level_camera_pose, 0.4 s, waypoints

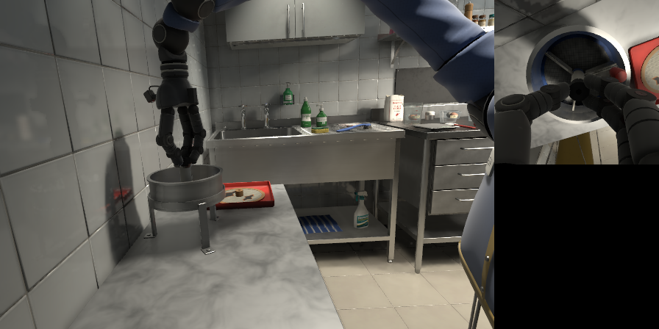R -157 128 690, -1 100 0, 42 0 91, 16, tips 0 -20 176, 15 18 177, -15 19 177. Camera 1147, -1 22 98, 100 5 0
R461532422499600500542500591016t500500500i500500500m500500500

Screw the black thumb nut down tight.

R461532423499600500596501528001t500518493i500487496m500487496
